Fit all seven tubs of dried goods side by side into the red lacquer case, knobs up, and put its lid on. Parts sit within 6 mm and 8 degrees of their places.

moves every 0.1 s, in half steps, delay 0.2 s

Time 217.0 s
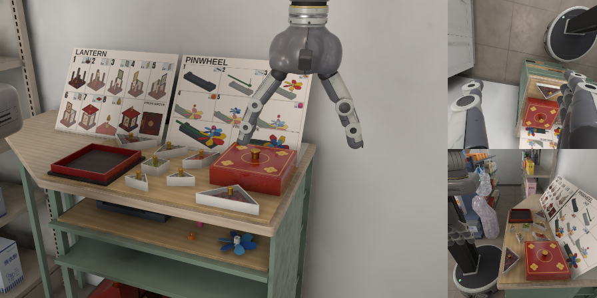C522 R530560410500600500403500523152t500408676i530590678m500590678r470590678e444456444

hold
Ri500503499r500503499
Ri500513494r500513494
Ri500520490r500520490
Ri500527483r500527483
Ri500521485r500521485
Ri500513490r500513490
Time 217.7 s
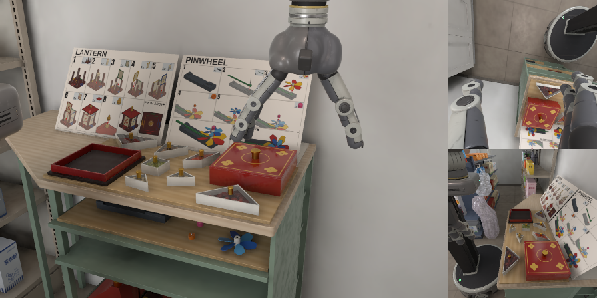C522 R530560410500600500403500523152t500408676i530606671m500590678r470606671e444456444

Ri500507494r500507494
hold
Rt500501500i500501499m500499500r500501499
R497502503500494500500t500509500m500491500
R492506509500486500500t500512500m500488500
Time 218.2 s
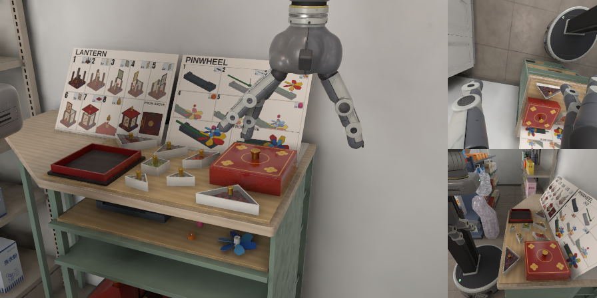C522 R530560410500600500403500523152t500407676i530624657m500590678r470624657e444456444

R486514519500470500500t500511499m500489499
R478522531500452500500t500509499m500490499
R472528542500436500500t500507500m500489500
R465530549500424500500t500507500m500488500
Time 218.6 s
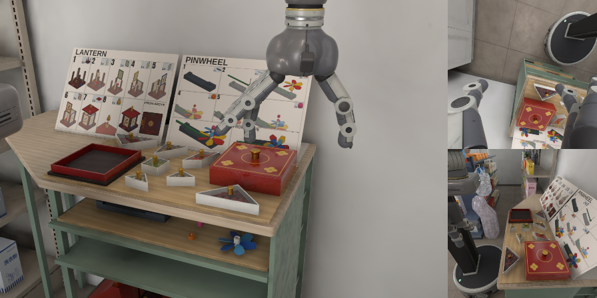C522 R528562412500600500401500510136t500419676i530625657m500578678r470625657e443454444

R462530552500418500500t500507500m500488500
R461528554500416500500t500507500m500488500
R461530554500416500500t500508500m500488500
R462530552500418500500t500508499m500488500e485482487
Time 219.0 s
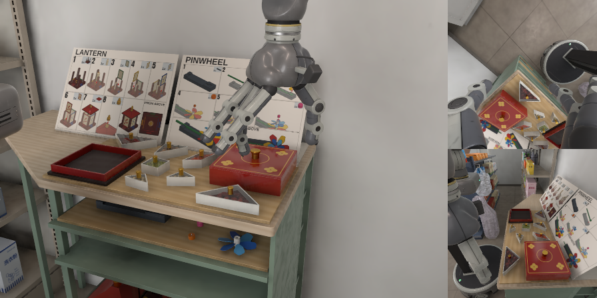C522 R520569424500600500415500448110t500428676i530625657m500562678r470625657e437448444

R464530553500418500500t500509500m500488500e489484485
R462530552500416500500t500509500m500488500
R461530554502416501500t500510500m500488500
R463530555502418501500t500510500m500488500
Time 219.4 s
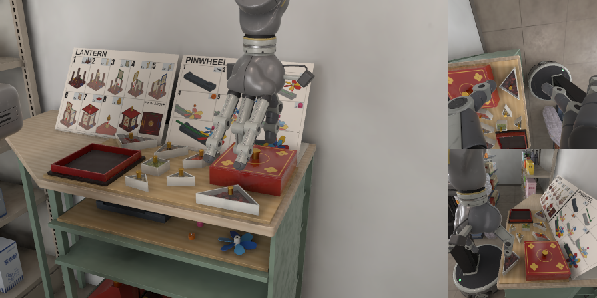C522 R512576435501600500464500407087t500437676i530625657m500547678r470625657e434445442

R466530548500424500500t500510500m500488500
R470528540500434500500t500511500m500488500
R478522531500450500500t500511500m500489500
R484514521500468500500t500512500m500495500
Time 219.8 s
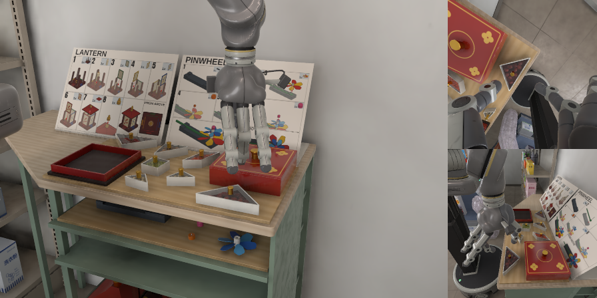C522 R504583447500600500525500403061t500448676i530625657m500532678r470625657e434444441

R491508511502484501500t500512500m500496500
Rt500512500
Rt500513500
Rt500502499m500498499
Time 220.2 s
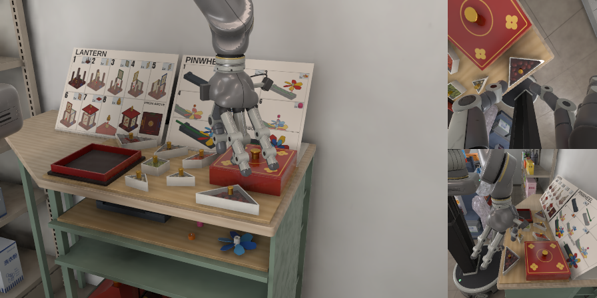C522 R501586451500600500546500411039t500462676i530625657m500524678r470625657e434445441

Rt500507498i500496503m500488496r500496503
R500506500t500505500i500499500m500501500r500499500
R500530503t500507499i500499501m500494499r500499501
R502550504t500499501i500502498m500506502r500502498
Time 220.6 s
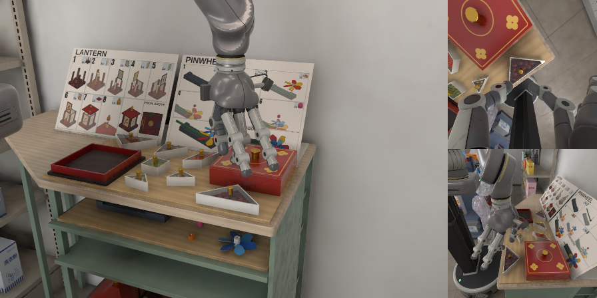C522 R501586451500600500545500411028t500469676i530624658m500520677r470624658e434445441

R503554505t500501500i500502499r500502499
R503548505
R502542504
R500538503
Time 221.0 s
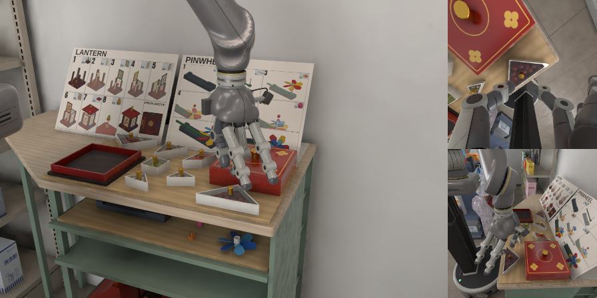C522 R501596452499600500545500411026t500473676i530625657m500522678r470625657e440451444

R499532502
R499526502e513514498
R500518500e510510498
R500512500e506506500
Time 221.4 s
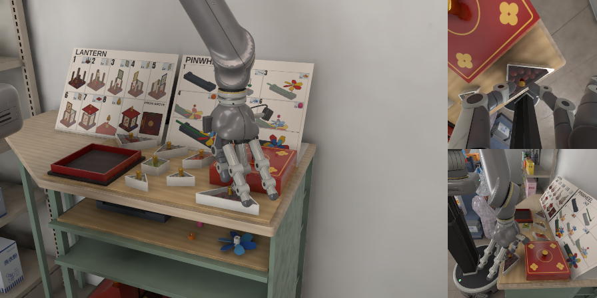C522 R501604452499600500545500411026t500474675i530625657m500523678r470625657e444456445

R500504500e503502500
R498500499498500499500
hold
R500500500t500504500m500495500
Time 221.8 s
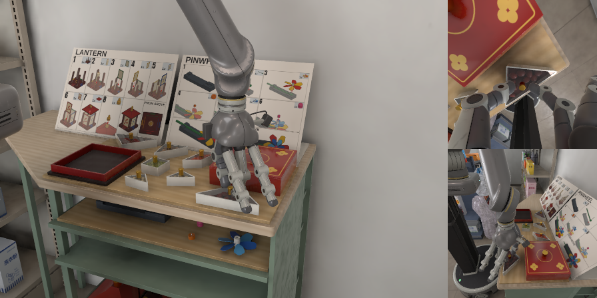C522 R501607452500600500545500411026t500474675i530625657m500523678r470625657e445457445

hold
Rt500504500m500495500
Rt500504500m500495500
Rt500504500m500495500
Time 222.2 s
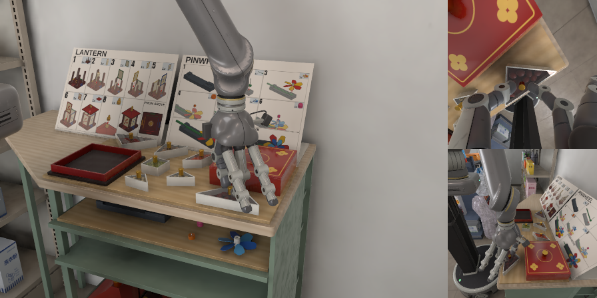C522 R501607452500600500545500411019t500477675i530625657m500519678r470625657e445457445

Rt500504500m500495500
Rt500504501m500498500
Rt500501500m500498499
Rt500503499i500498502m500493497r500498502
Rt500505497i500494505m500489495r500494505
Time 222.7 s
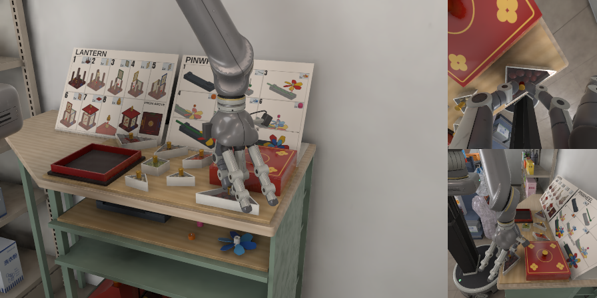C522 R501606452500600500545500411011t500481676i530625657m500515678r470625657e445457445

Rt500506497i500491508m500488495r500491508
Ri500492506r500492506
Rt500506498i500492506m500489496r500492506
Ri500492506r500492506
Ri500492505r500492505
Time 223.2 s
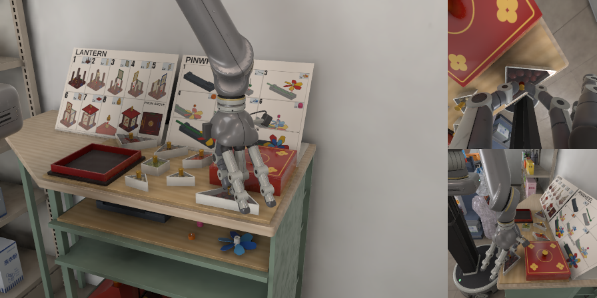C522 R501607452500600500545500411009t500481675i530617664m500514678r470617664e445457445

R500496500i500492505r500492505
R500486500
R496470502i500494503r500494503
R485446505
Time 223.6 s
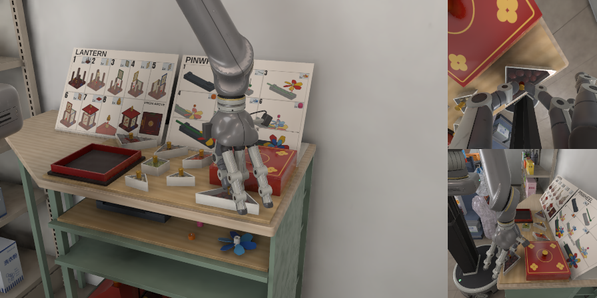C522 R501606452500600500545500411009t500481675i530606671m500513678r470606671e444456445

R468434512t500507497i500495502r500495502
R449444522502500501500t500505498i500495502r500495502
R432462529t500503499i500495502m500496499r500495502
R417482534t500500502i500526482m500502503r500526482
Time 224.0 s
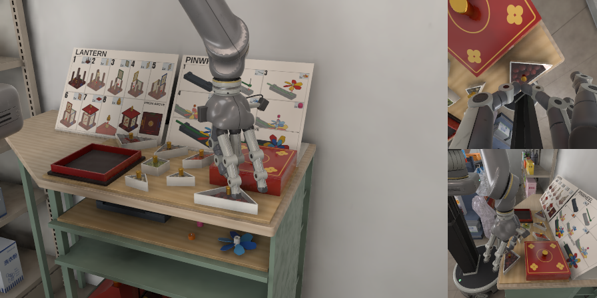C522 R498596453501600500545500411000t500485674i530600674m500506675r470600674e437449444

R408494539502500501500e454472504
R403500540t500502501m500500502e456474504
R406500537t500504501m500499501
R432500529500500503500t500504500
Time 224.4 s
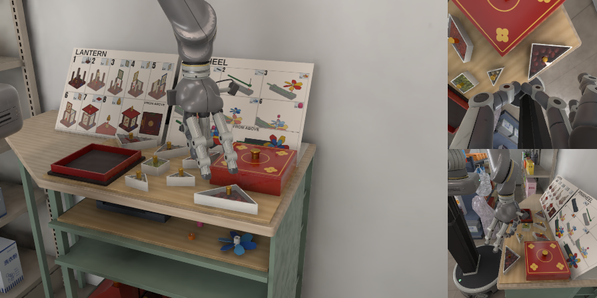C522 R478591462500600501545501411000t500485676i530620660m500508678r470620660e423439446

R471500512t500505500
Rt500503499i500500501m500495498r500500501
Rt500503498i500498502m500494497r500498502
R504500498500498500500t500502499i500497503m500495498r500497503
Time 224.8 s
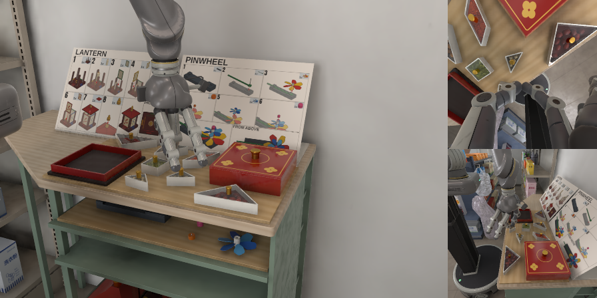C522 R466591467500600501545501411000t500488676i530624657m500508679r470624657e418437447

R512502495498496499500t500496499i500499500m500503499r500499500
R533508486500490500500t500490500i500503497m500512500r500503497
R558512476500484500500t500488500i500505496m500515500r500505496
R580514466500478500500t500490500
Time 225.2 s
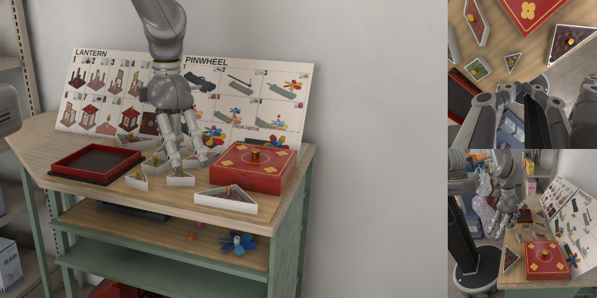C522 R468591466500600501547501412000t500486676i530619662m500509678r470619662e421438446

R595516461498472499500
R597516460498472499500i500504496m500503500r500504496
R588516463500474500500i500503497r500503497
R569512470500480500500i500503497r500503497
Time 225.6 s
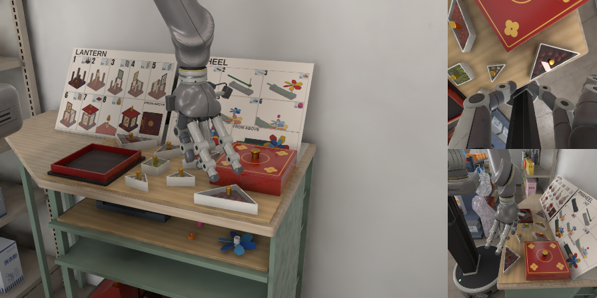C522 R487595458500600500563500422024t500475676i530622659m500522678r470622659e434445443

R544508480500488497500i500504496r500504496
R524504491500494497500
R510502498
R501500498
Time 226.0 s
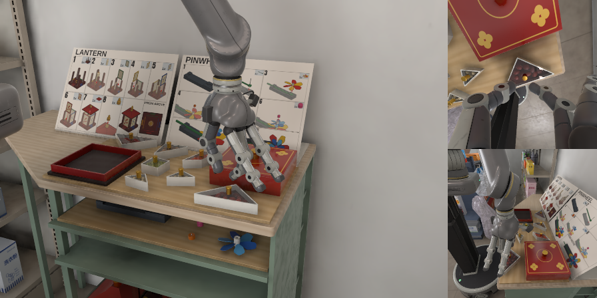C522 R499597453499600500572501431026t500475676i530622659m500523678r470622659e440450440

hold
hold
hold
R500520500
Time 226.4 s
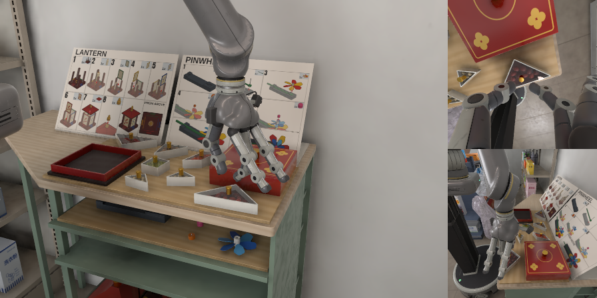C522 R501597452500600500573500431026t500475676i530622659m500523678r470622659e441450440

R498536499
R498538499500498500500
R500530500t500504500i500503498m500496500r500503498
R499522502t500505500m500495500
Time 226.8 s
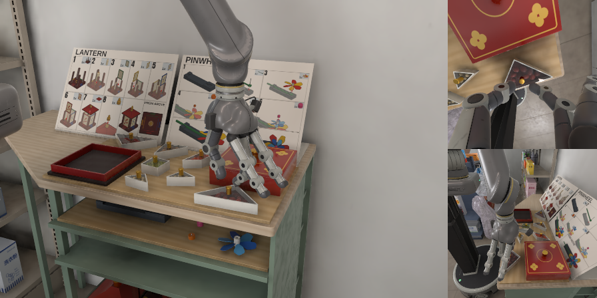C522 R501602452500600500573500431026t500475676i530622659m500523678r470622659e444454441

R499514502m500495500
Rt500505500m500495500
Rt500505500m500495500
R500500500t500505500m500495500
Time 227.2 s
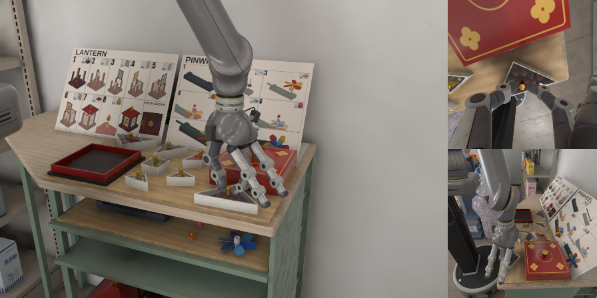C522 R500607452500600500573500432017t500479676i530624657m500519678r470624657e446456442

Rt500499500m500495500
Rt500502499i500499501m500496498r500499501
Rt500505498i500494505m500492496r500494505
Rt500508497i500493506m500490495r500493506
Ri500492506r500492506
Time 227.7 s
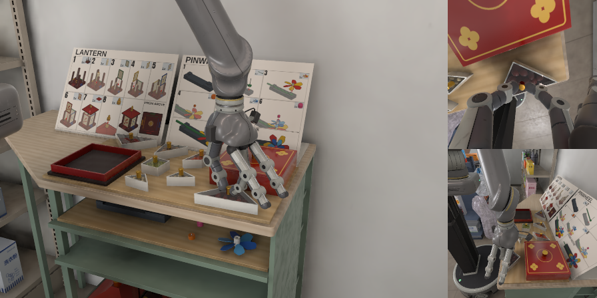C522 R500607452500600500573500432011t500481676i530624657m500515678r470624657e446456442

R500496500i500492506m500490496r500492506
R500486500i500492506r500492506
R499474502i500492505r500492505
R489452504i500492505r500492505e474468488
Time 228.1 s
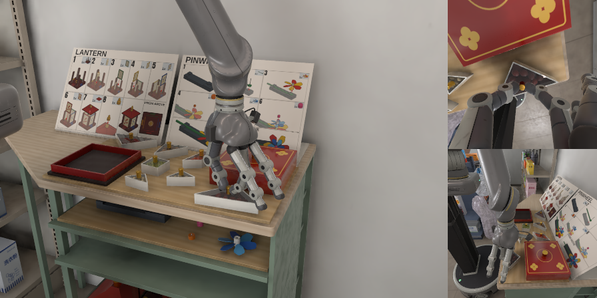C522 R500606452500600500573500432009t500482676i530614665m500514678r470614665e446456442

R476436509i500492505r500492505
R457438516i500492505r500492505
R438454525500500503500i500492504r500492504
R424476532
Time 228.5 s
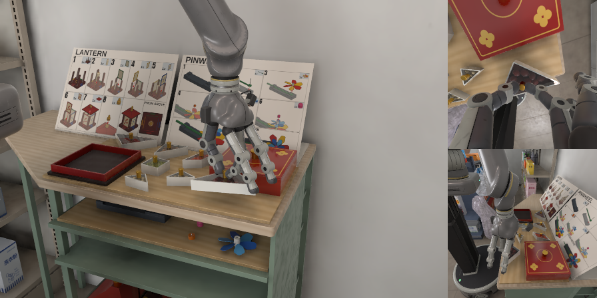C522 R495594454500600500573500432009t500482676i530603672m500514678r470603672e437446440

R413494535500502503500i500495502r500495502
R405500539
R403498540502500501500
R405498539502500501500
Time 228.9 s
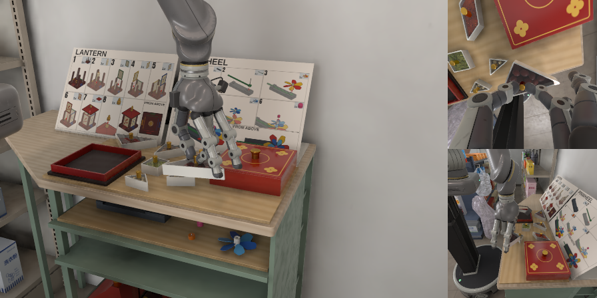C522 R479591461499600501573501431009t500482676i530597675m500514678r470597675e428441442

R405500539
R405500539500500503500
R403500540502500504500
R405498539
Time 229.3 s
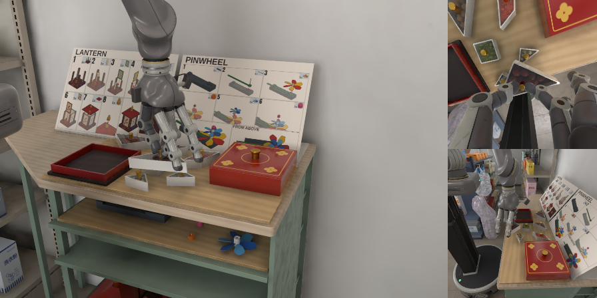C522 R458591470499600501572502431009t500482676i530596676m500514678r470596676e417436445

R405498539502502501500
R405500539502502501500
R405500539502500504500
R405498539e464492508
